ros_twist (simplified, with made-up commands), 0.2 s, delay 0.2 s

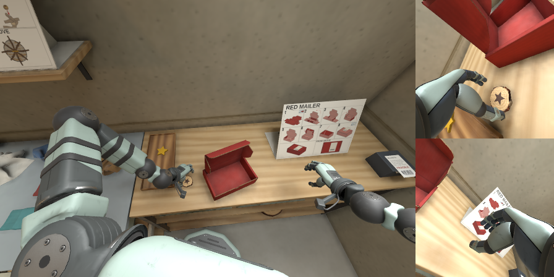R 440 -293 990, 25 6 -97, 94 22 26, 40, tips 13 13 105, 18 66 106, 3 66 105, -10 66 102. L 379 190 826, 0 0 -100, -96 28 0, 71, tips 13 3 105, 20 -81 105, 5 -81 105, -8 -34 55. Base. Head 14 53. Camera 125 18 1525, 58 15 -80, 25 -97 0

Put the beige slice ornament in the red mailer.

right_twist: {linear: {x: 0.000, y: 0.000, z: 0.000}, angular: {x: 0.00, y: 0.00, z: 0.00}}
right_gripper: {position: 0.040}
right_thumb: {thumb_x: 0.000, thumb_y: 0.000, thumb_z: 0.000}
right_index: {index_x: 0.000, index_y: 0.000, index_z: 0.000}
right_middle: {middle_x: 0.000, middle_y: 0.000, middle_z: 0.000}
right_ring: {ring_x: 0.000, ring_y: 0.000, ring_z: 0.000}
left_twist: {linear: {x: -0.001, y: 0.000, z: -0.009}, angular: {x: -0.04, y: 0.00, z: 0.02}}
left_gripper: {position: 0.070}
left_thumb: {thumb_x: 0.000, thumb_y: 0.000, thumb_z: 0.000}
left_index: {index_x: 0.000, index_y: 0.000, index_z: 0.000}
left_middle: {middle_x: 0.000, middle_y: 0.000, middle_z: 0.000}
left_ring: {ring_x: 0.000, ring_y: 0.000, ring_z: 0.000}
cmd_vel: {linear: {x: 0.000, y: 0.000}, angular: {z: 0.00}}
head: {pan: 0.00, tilt: 0.00}
